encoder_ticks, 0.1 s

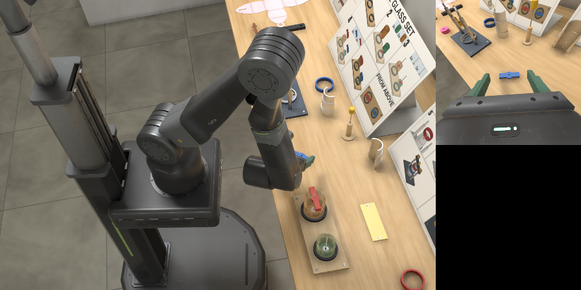R joints 21 48 120 92 51 15, 387 61 65, 42 67 -61, 85 -53 0, 82. Torso joints 473. Camera 332 -775 1226, -11 60 -79, 99 4 -11
2292,2597,3414,3091,2631,2216,82,473

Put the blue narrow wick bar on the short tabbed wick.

2284,2617,3409,3112,2629,2197,82,473
